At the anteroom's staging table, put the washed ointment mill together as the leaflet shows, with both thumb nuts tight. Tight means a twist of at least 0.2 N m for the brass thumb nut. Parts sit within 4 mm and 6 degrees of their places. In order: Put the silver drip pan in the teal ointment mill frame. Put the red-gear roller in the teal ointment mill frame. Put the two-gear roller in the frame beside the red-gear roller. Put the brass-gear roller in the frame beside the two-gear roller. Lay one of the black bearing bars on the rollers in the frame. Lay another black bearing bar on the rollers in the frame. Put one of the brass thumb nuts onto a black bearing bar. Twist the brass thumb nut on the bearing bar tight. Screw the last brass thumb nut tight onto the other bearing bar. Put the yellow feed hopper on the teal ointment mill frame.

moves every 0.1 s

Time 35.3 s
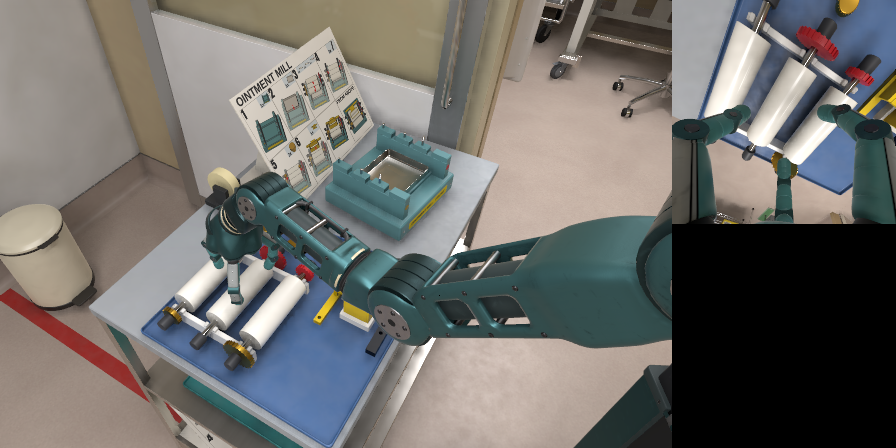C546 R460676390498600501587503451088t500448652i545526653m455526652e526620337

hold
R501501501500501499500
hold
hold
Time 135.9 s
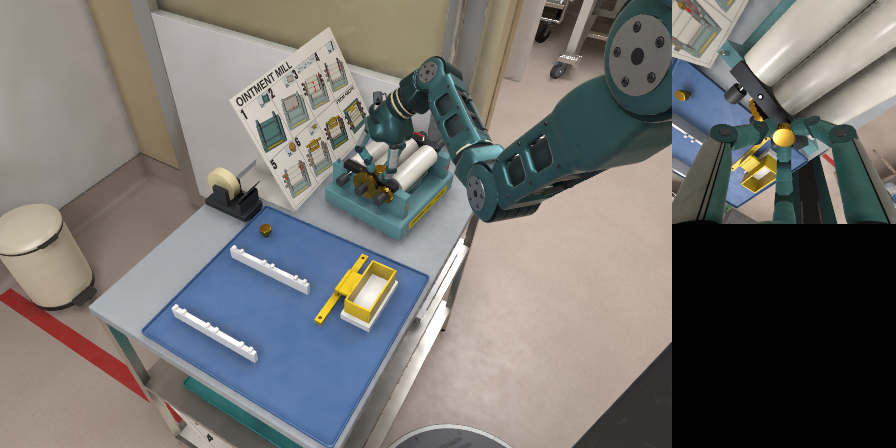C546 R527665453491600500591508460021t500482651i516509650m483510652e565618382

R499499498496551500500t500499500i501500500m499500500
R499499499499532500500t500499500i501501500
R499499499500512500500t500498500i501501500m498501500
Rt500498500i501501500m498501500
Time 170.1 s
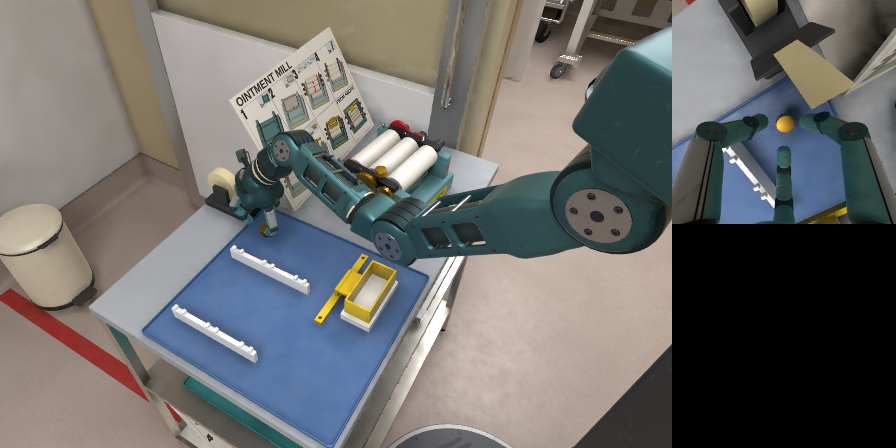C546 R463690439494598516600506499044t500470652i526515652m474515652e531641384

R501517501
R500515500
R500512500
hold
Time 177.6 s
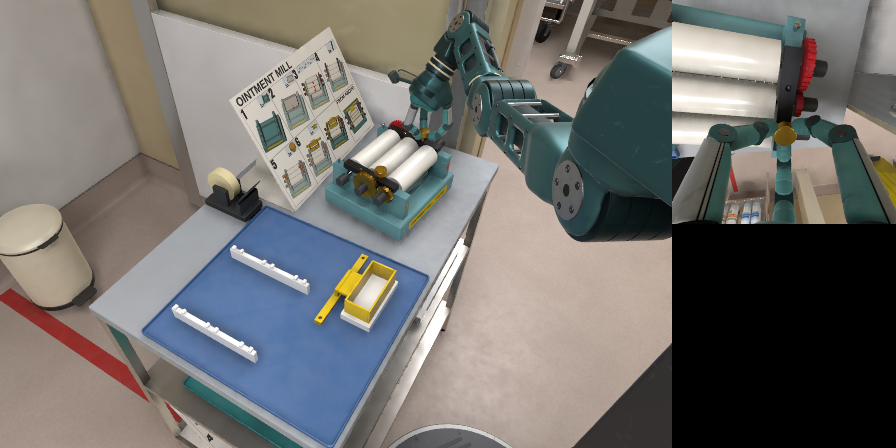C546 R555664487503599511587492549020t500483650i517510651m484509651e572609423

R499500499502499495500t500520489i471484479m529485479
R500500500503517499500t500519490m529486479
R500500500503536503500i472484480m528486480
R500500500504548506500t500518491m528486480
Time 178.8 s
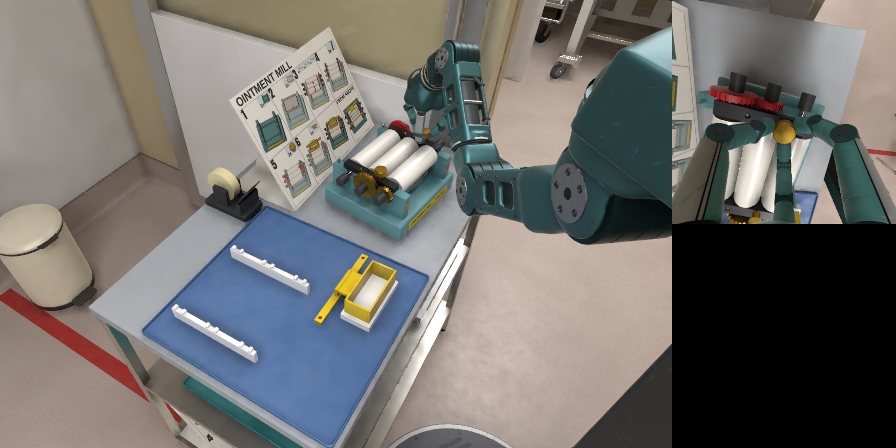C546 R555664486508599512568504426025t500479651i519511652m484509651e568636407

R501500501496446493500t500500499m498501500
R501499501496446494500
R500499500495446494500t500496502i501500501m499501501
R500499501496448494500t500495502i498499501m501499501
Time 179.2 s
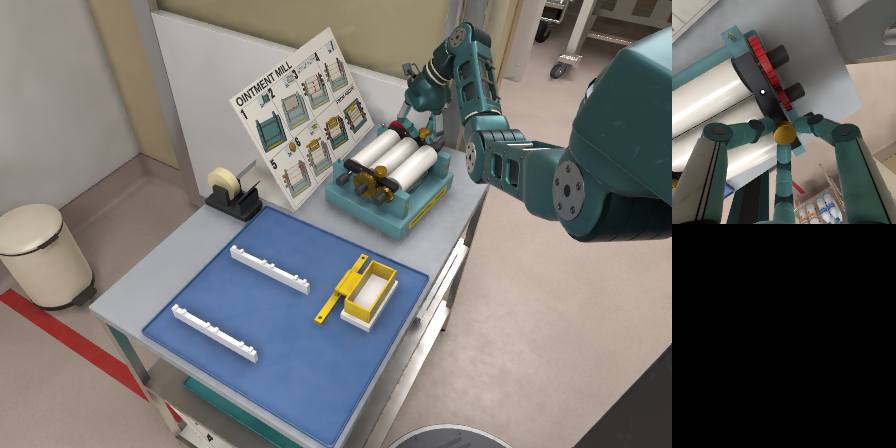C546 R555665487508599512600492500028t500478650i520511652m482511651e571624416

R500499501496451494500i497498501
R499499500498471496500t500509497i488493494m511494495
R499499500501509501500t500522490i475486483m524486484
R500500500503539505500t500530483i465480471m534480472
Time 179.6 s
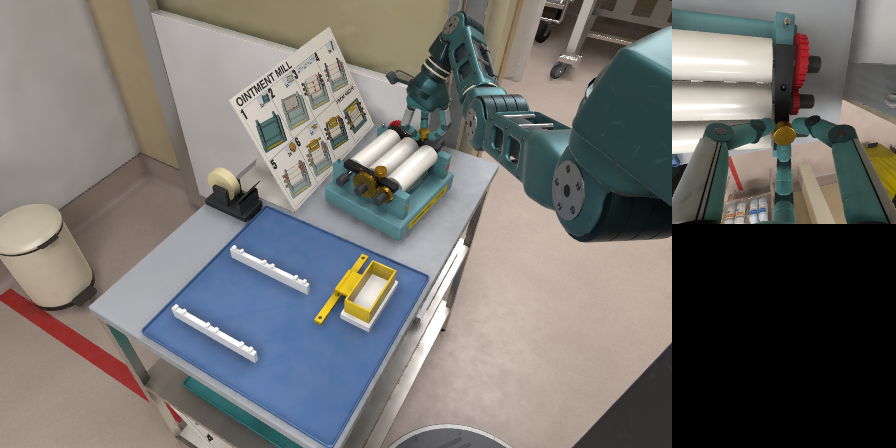C546 R555665487508599513593487535022t500481650i516510651m484509651e571616420

R500499499504552507500t500525485i467481473
R499499499505555507500m532481474
R499499499505554507500m532482475
R499499499505554507500t500517492i477487485m522487486
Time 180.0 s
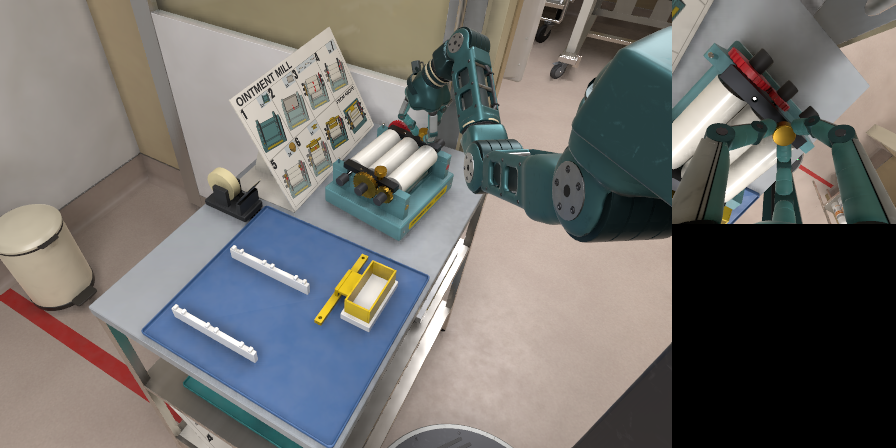C546 R555665487508599512590497456020t500481650i516509651m485508650e570632411

R499499499506555507500t500504499i494497498m506497498
R499498499505541505500t500500499i501500500m499500500
R499499500501499500500t500499499i501501500m499501500
R500500500498462495500
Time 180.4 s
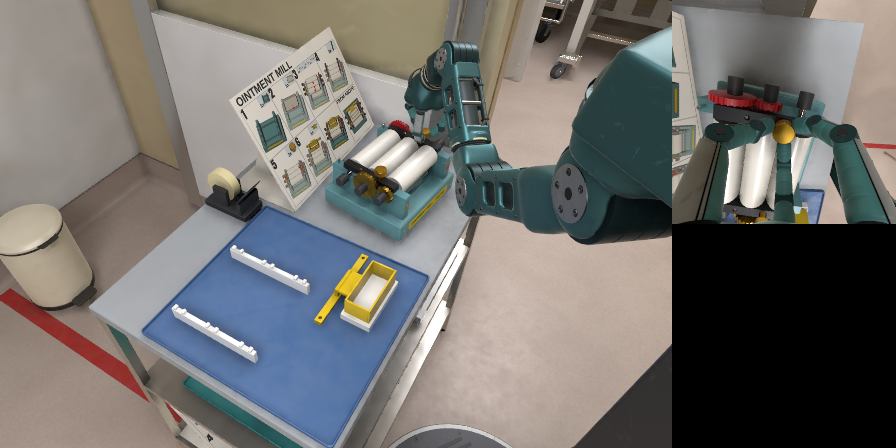C546 R555664486508599512561505421024t500479650i518511652m484509650e568637407

R501500501497448493500
R501500501496446493500
R500500500495446493500
R500500501495446494500t500497502m498501501
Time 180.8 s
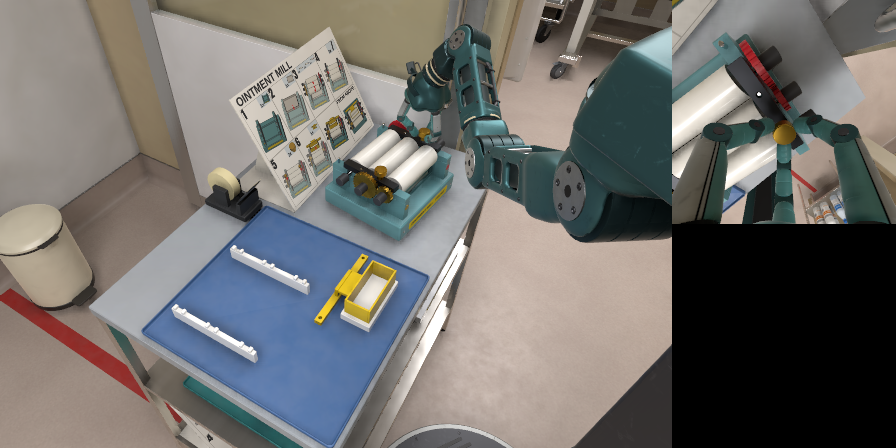C546 R555665487509599513599492489025t500478650i519511651m483510650e571626415

R499499501496449494500t500509497i484491492m513492494
R499499500497456495500t500520490i471483481m526485483
R499499499499490499500t500526485i466480474m532481475
R499499499502528504500t500524486
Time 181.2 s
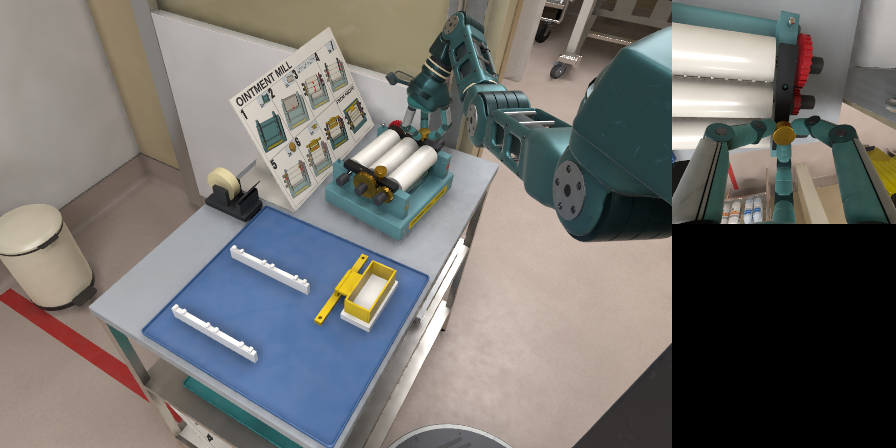C546 R555665487508599513590487541020t500481650i516509650m485509650e571614421

R499499499504548506500
R499499499505553507500
R499499499505555507500m530483476
R499499500505556507500t500521488i470483478m527484480
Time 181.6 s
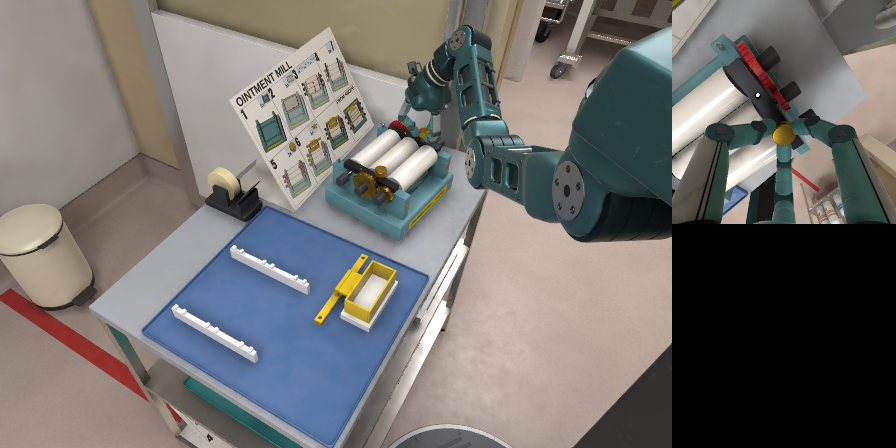C546 R555665487508599512594496467020t500480650i516509650m486508649e571630412

R499499500505556507500t500510495i485492492m513492493
R499499500506554507500t500500499i500500501m500500501
R499499500505538505500t500499500i501500500m499500500
R499499500503516502500
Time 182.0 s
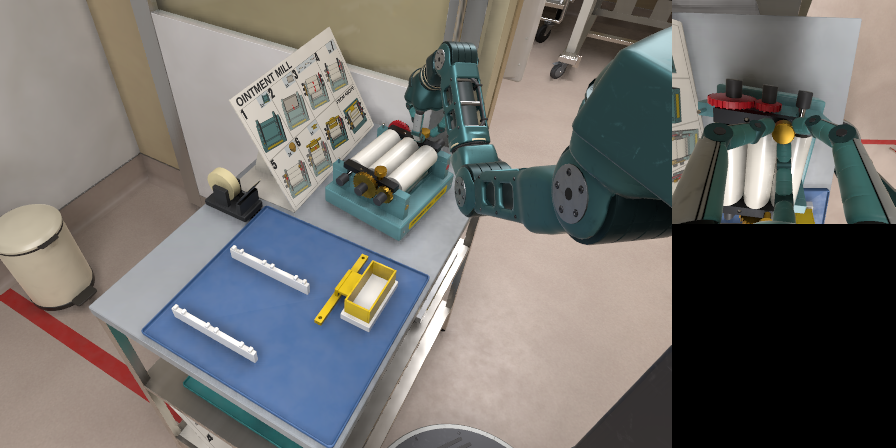C546 R555664486508599512548507412024t500478650i518510652m485509650e567638406

R500500501
hold
hold
R500500500499484498500
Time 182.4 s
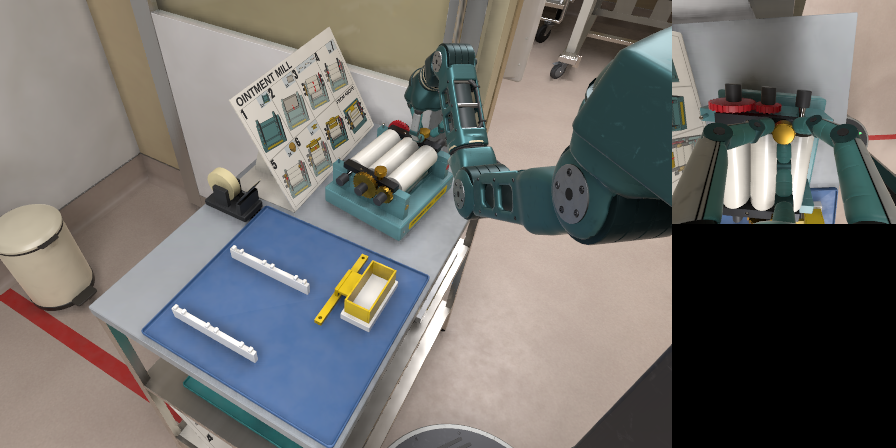C546 R555664487508599513545508411025t500478650i518510651m484509650e567638405

R500500500497461495500
R501500500496449493500t500501499i498499499
R500500501496446493500
R500500501495446494500
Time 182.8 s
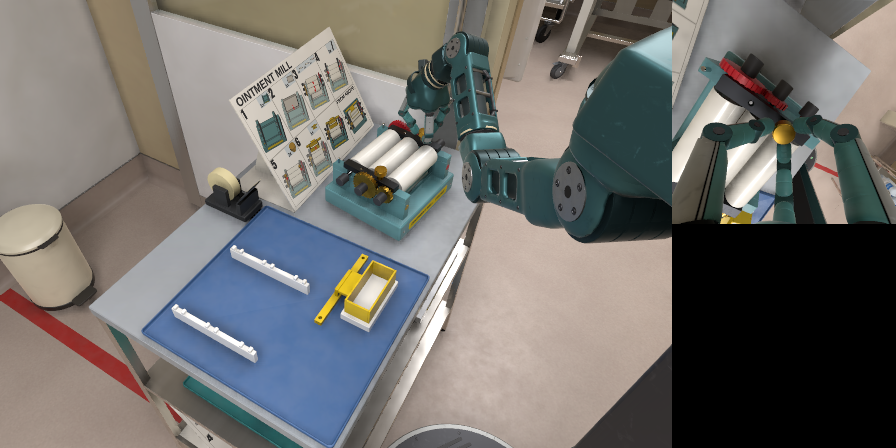C546 R555664487509599513591497460024t500479650i518510651m484509650e570632411

R500500500495446494500t500496502i499500500m497502502
R500499500496448494500t500507498i485492493m511493495
R499499501496450494500t500519491i473484482m524486484
R498500500497470497500t500526485i466480473m532482475
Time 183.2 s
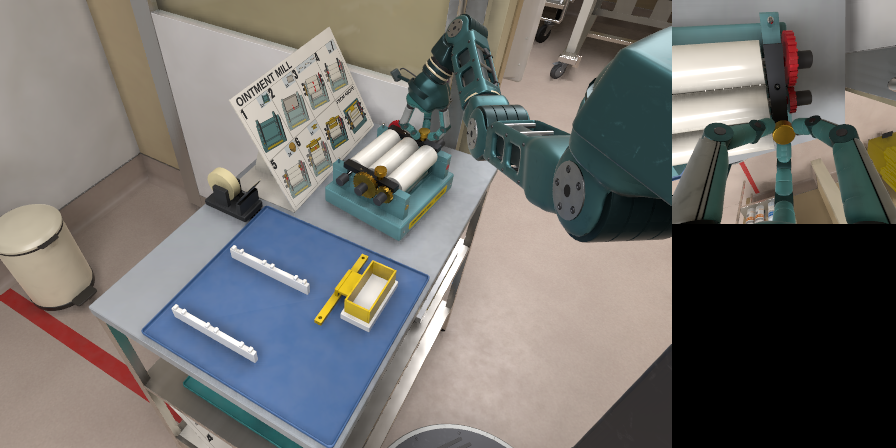C546 R556665487508599513592488537021t500480650i516509651m485508650e571615421

R498499499501509501500t500524486i467481474m530483476
R498499499504540504500t500523487
R498499499504552506500m529483477
R499499500505555507500
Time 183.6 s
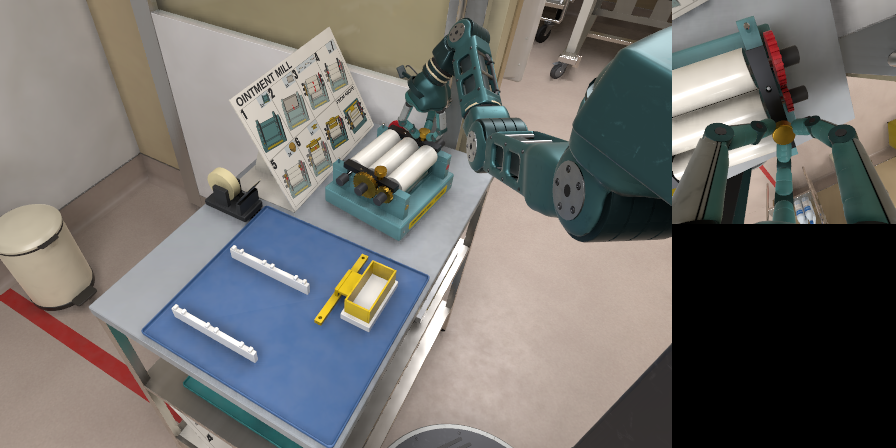C546 R555665487509599512600492498020t500480649i516509650m486508649e571624416

R499499500505556507500
R499499500506556508500t500516492i478487485m520489487
R499499500506555507500t500504498i494497497m505497498
R499499500505541505500t500500499i501500500m500500501
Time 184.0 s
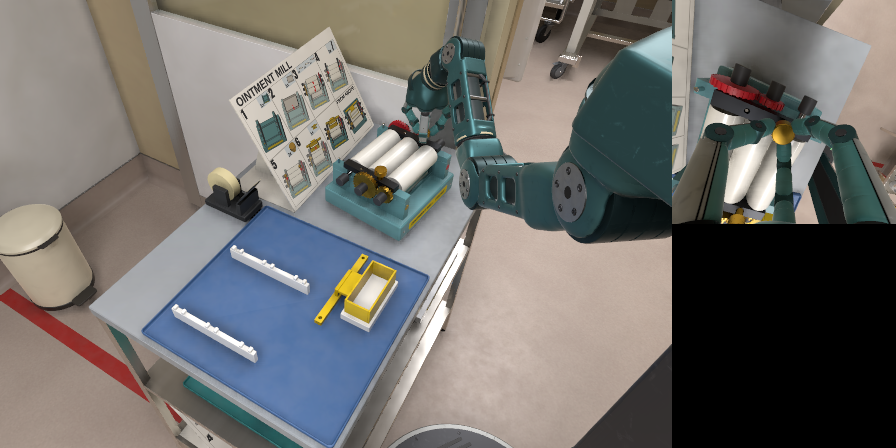C546 R555665486508599511565503424021t500479650i516509650m486508649e568636407

R499499501502500500500t500500499m499500500
R500500501498462495500
R501500501496448493500
R500500501496446493500
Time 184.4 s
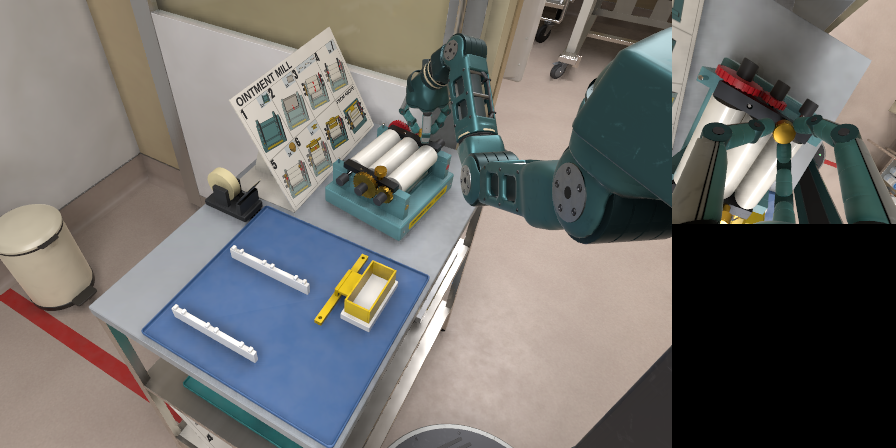C546 R555664487509599512587499450024t500479649i518511651m484509649e570633410

R500500501496445494500
R500500500495446494500t500501500i493496497m504498499
R500499500495450494500t500512495i479488488m518490490
R499499500496456495500t500523488i468482477m529483479
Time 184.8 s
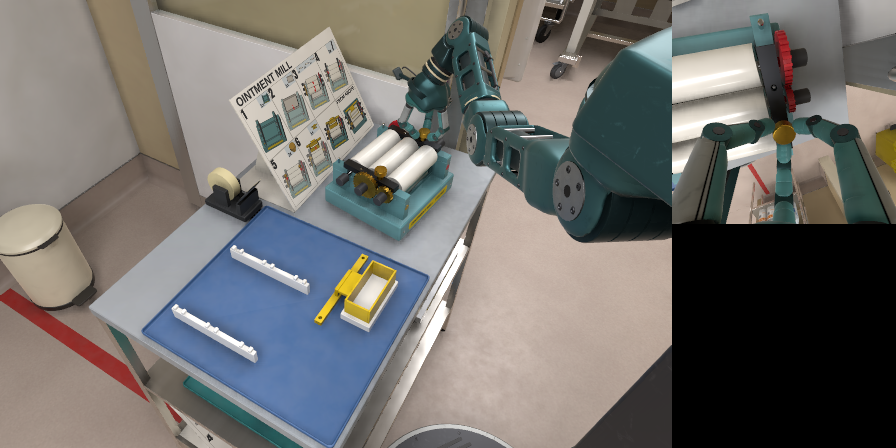C546 R555665487508599513595488528022t500480649i517510651m485509649e571617420

R498499500499489499500t500524487i467481475m530483477
R498499500502528503500
R499499500504548506500
R499499500505553507500
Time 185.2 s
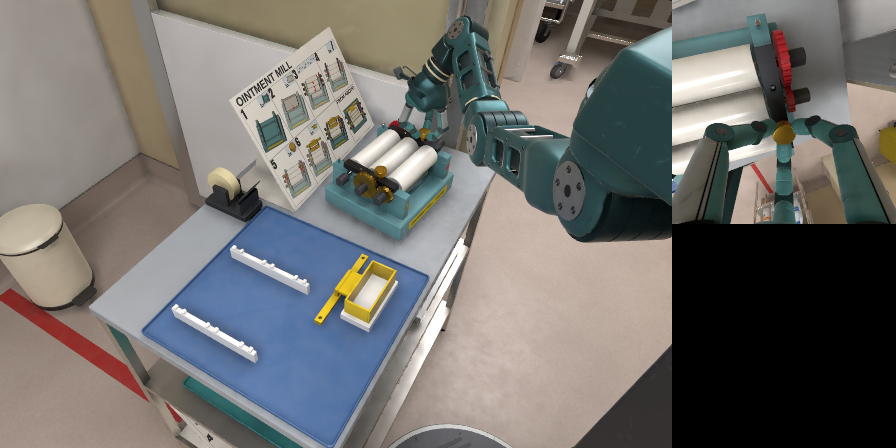C546 R555665487508599512599491507020t500481649i516509650m486508649e571622417

R499499500505554507500
R499499500505555507500t500520489i471483479m527485481
R499499500505555507500t500510495i485492492m513493493
R499499500506553507500t500500499i500500501m500500501
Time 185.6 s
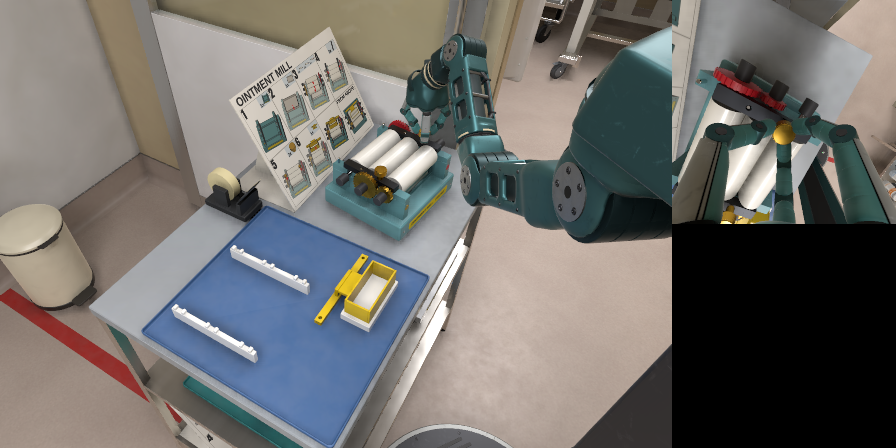C546 R555665487508599511572502431020t500481649i516510651m486508649e569635408

R500499500503521503500t500499500i501500500m499500500
R500500500499477497500
R501502500496452493500
R501501500496446493500
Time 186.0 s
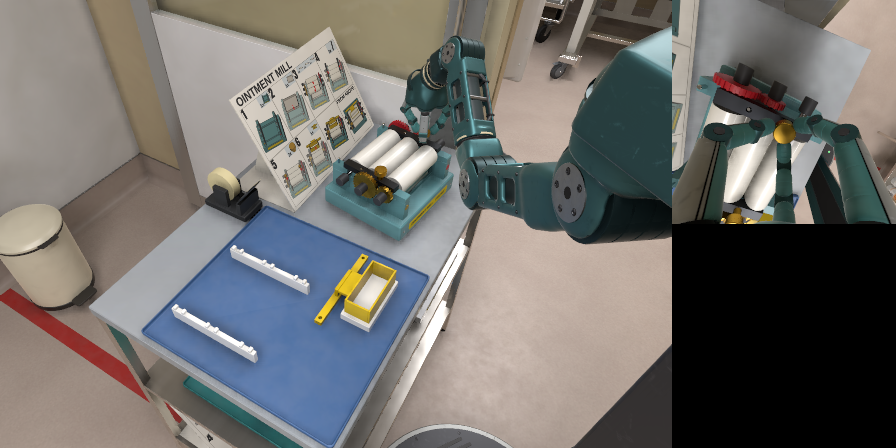C546 R555664487509599513581500441024t500479650i519511651m484509649e570634409

R500500500495445494500i498499499
R500500500495446494500t500496502i501500500m496502502
R500500500495448494500t500508497i486492493m511494495
R499500500496450494500t500519491i473484483m524486485
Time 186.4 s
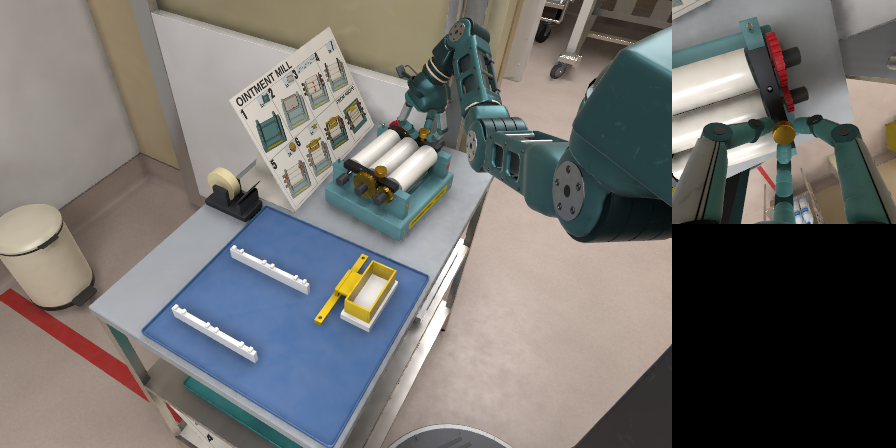C546 R555665487508599513598489519024t500478650i518510651m484510650e571620418

R499499500497470497500t500526485i466481474m532482476
R499499499500510502500
R499499499503540505500t500523487
R499499499505551506500t500520489i471483479m526485481
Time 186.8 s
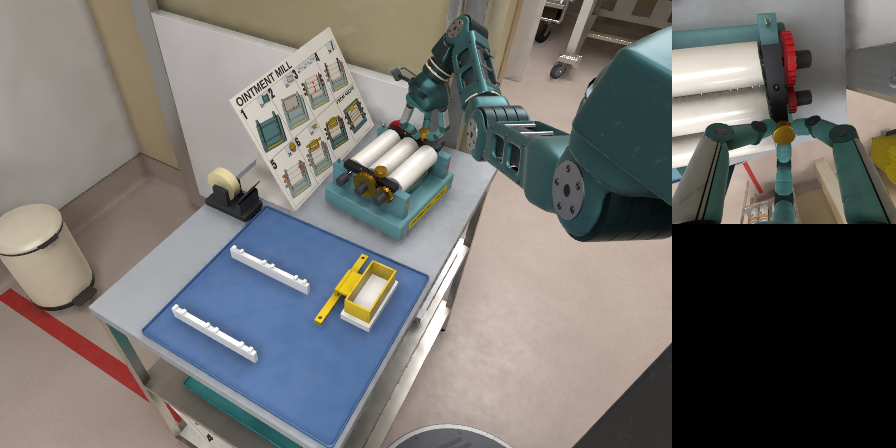C546 R555665487508599512598490516020t500481649i516509650m486508649e571620418

R499499499505553506500t500522487i468482475m529484478
R499499500505554507500t500523487
R499499500505555507500t500516492i477487485m520489487
R499499500505555507500t500504498i494497497m505497498
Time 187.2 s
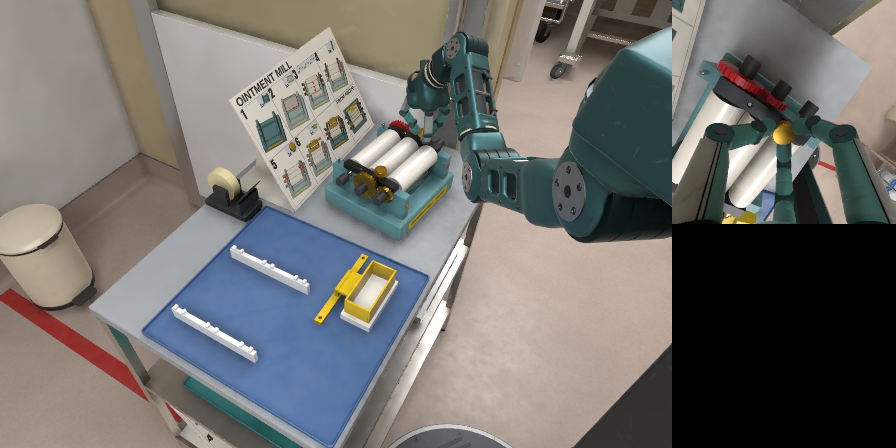C546 R555665487508599511579500438020t500480650i516509650m486508649e569634409

R499499500505547506500t500500499i501500500m499500500
R500499500504526503500t500500499m499500500
R500500500502508501500
Rt500501500
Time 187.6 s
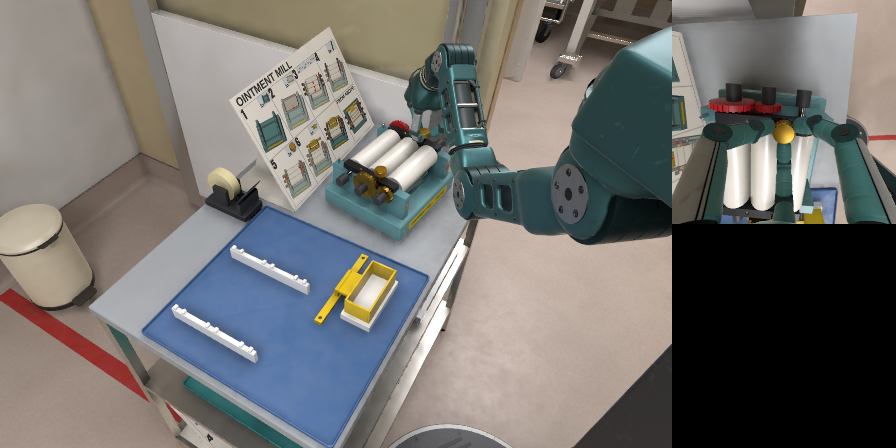C546 R555664487508599513545508411024t500479650i518511651m484509649e567638405

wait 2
Ri498499499
R500501500m502499499
Rt500502499i497498499
Rm502499500
Rm502499500
Rm503498500
Ri497498499
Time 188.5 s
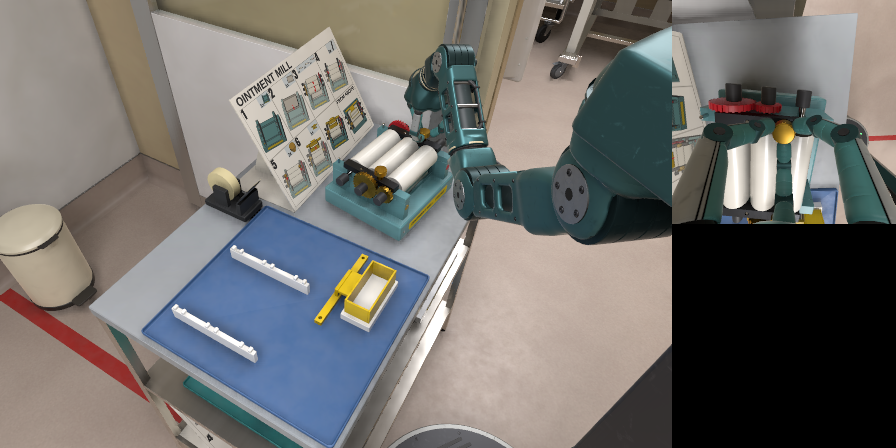C546 R555664487508599513545508411023t500479650i518510651m485509650e567638405

R501501500498484498500t500502499
R501501500496462495500
R501501500496449493500i496498499m502499499
R500501501496446493500t500503499m503499498
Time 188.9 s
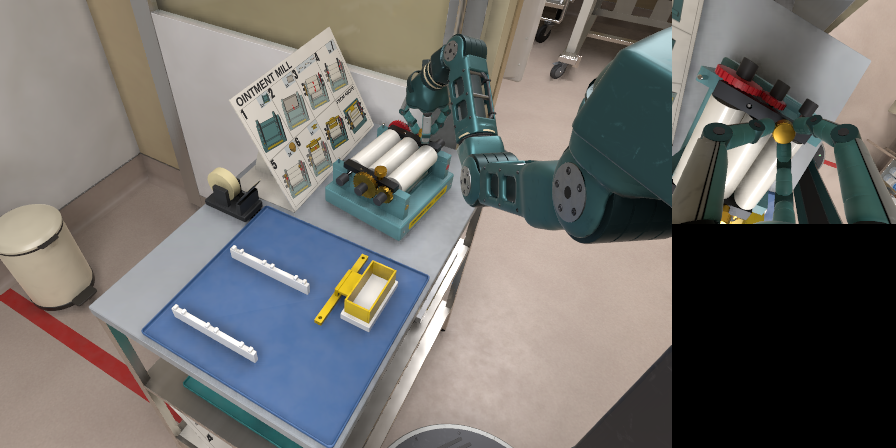C546 R555665486509599513587499451023t500479650i518510651m485509650e570634409

R500500501495446494500i496498498
R500500501495446494500t500497502i499499500m499501501
R500500501495447494500t500507498i485491493m512493495
R499500500496450494500t500518491i473484482m525486484
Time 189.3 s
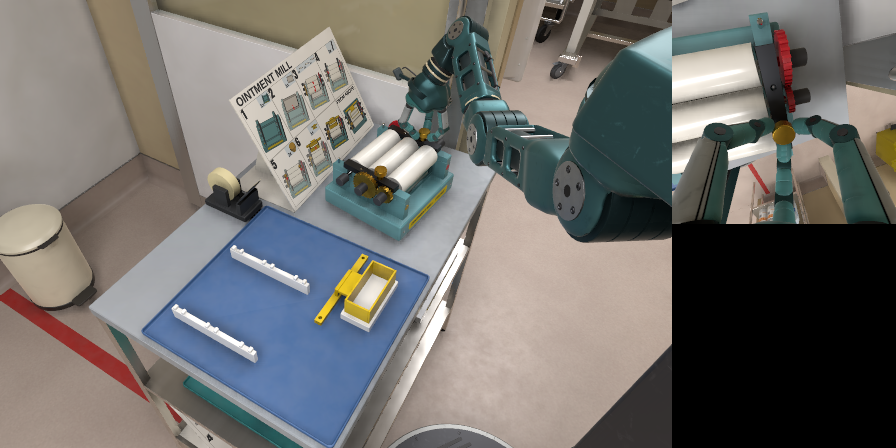C546 R556665487509599513595488529022t500479650i517510651m485508650e571620418

R498499499498471497500t500526485i467481474m532482475
R498499499500510502500
R498499499503539505500
R498499499505551506500m530483476
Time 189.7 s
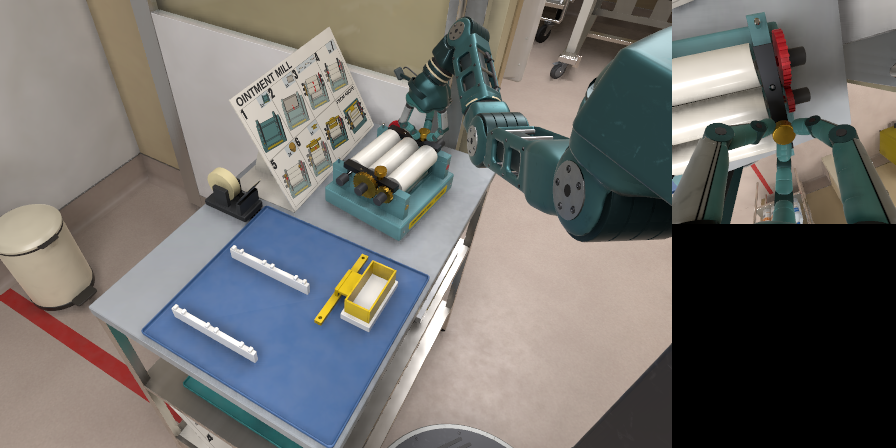C546 R556665487508599512599491507020t500480650i516509650m487508649e571621418

R498499500505554507500
R498499500505555507500i468481475m529483477
R499499500505555507500t500517492i477487486m520488487
R499498500506555507500t500504499i494497498m505497498
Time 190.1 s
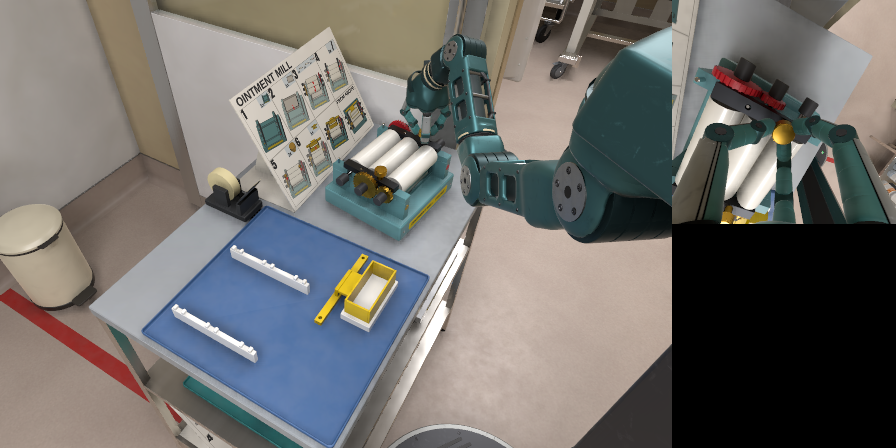C546 R555665486508599511573501431020t500479650i516509651m487508649e570634409

R499498501505542506500t500500499i501500500m499500500
R500499501502500500500t500499499
R500500501498462495500i500500499
R501501501496448493500
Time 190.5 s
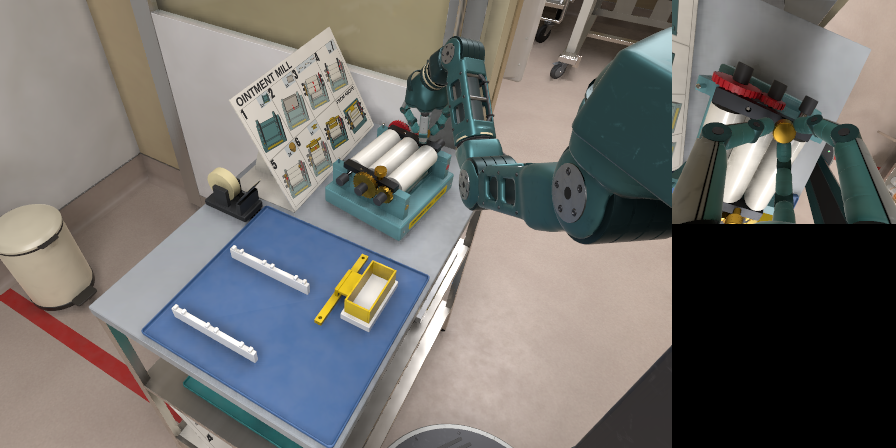C546 R555665486509599512581500441025t500478650i519511651m485509650e569635408

R501500501496445493500
R500500501496444494500
R499499501495446494500t500501501i493496498m504498499
R499499500495449494500t500513495i479488489m518489490
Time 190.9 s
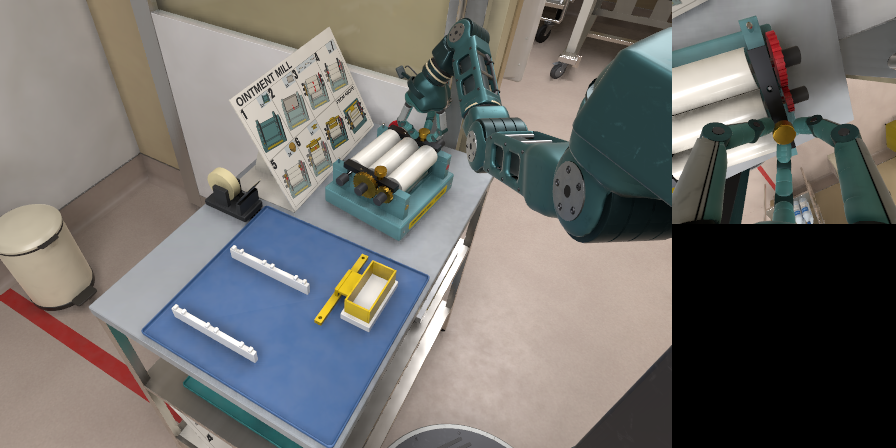C546 R555665487509599513598489519024t500478650i518510651m485509650e571622417

R499499500496455495500t500523488i468482477m530483478
R498500499499489499500t500524486i468481474m531482475
R498500499502527504500i468482475
R499499499503547506500
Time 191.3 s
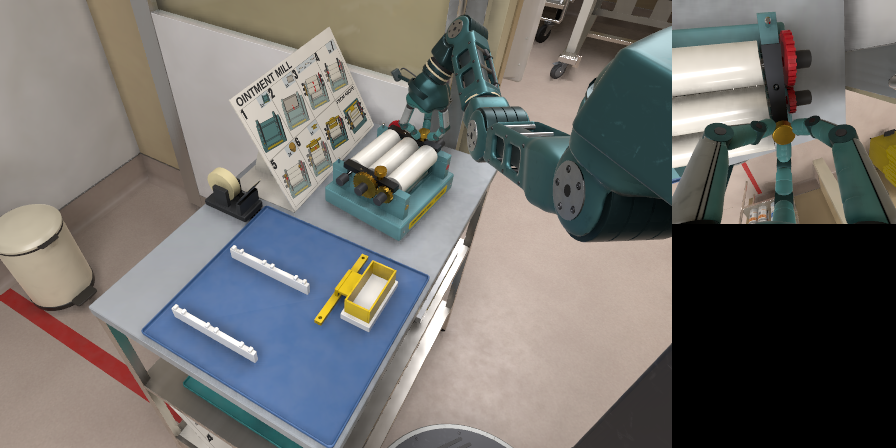C546 R556665487508599513598490516020t500480649i516509650m486508649e571618419

R499499499504553507500m530483476
R498499499505554507500
R499499499505555507500t500521489i471484479m527484480
R499499500505554507500t500510496i486492493m513492493
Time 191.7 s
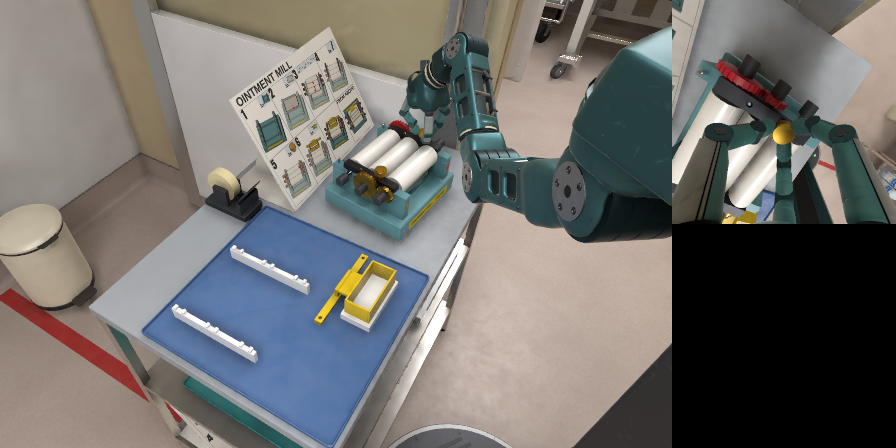C546 R555665486508599511579500439020t500480650i516509650m486508649e570633410

R499499500506553507500t500500499i500500501m500500501
R499499500503522503500t500499499i501500500m499500500
R500501500499477497500t500500499
R501501501496452494500
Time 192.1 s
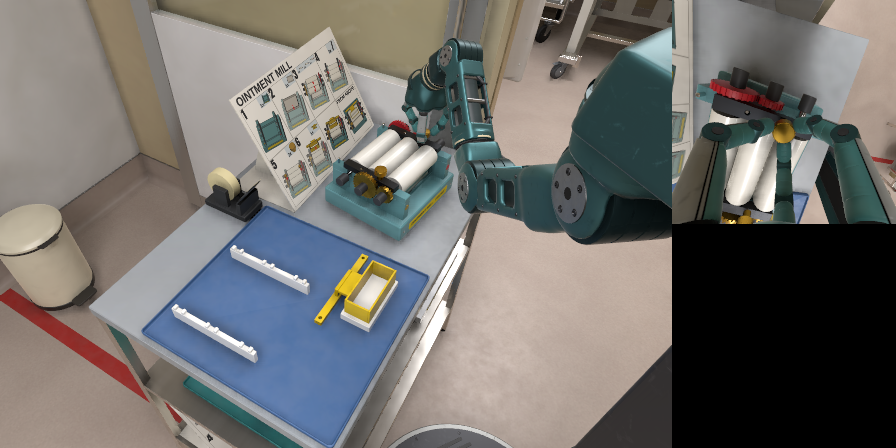C546 R555665486508599513575502433024t500478649i518511651m485509650e569636407

R500501501496446493500
R500500500496445493500i498499499
R500500500495445493500t500495503i502501501m495503503
R499500500495447494500t500501501i493496498m504498499
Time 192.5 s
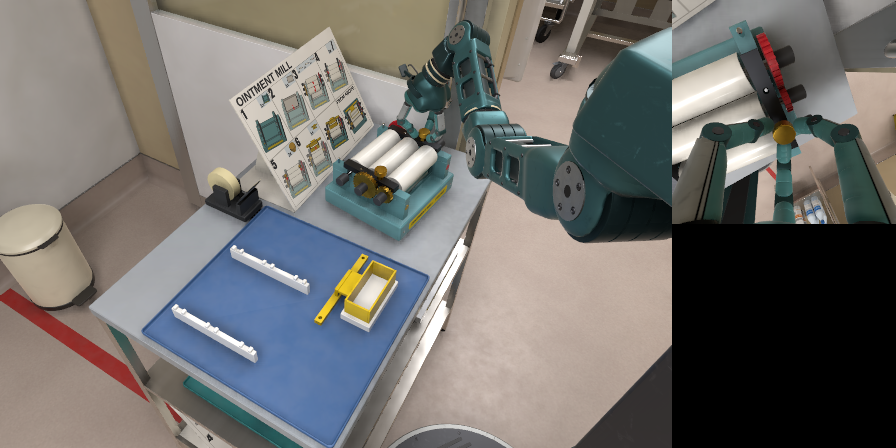C546 R555665487509599513599490510028t500476651i519511651m482510651e571625416

R499500500495450495500t500513494i479488488m519489489
R499499500497471497500t500526486i467481476m532481476
R499499499500510501500t500525486i467481474m532482475
R499498499503539505500t500523487
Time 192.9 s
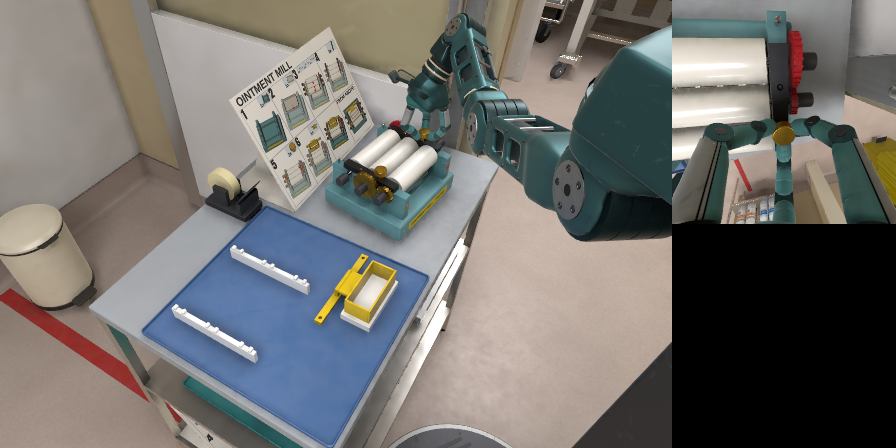C546 R555665487508599512596489526020t500480650i516509650m486508650e571616420

R499499499505551507500
R499499499505554507500
R499499499505554507500
R499499499505554507500t500516492i477487485m521488486
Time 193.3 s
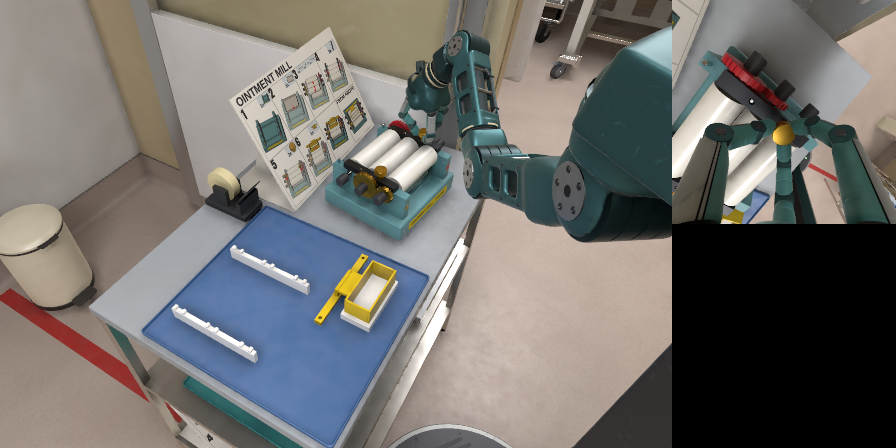C546 R555665487508599512585499448020t500480650i516509650m486508649e571632411

R499498499505555507500t500504499i494497498m505497498
R499498500505548506500t500500499i501500500m499500500
R499499500504527503500t500499499m499501500
Rt500500499
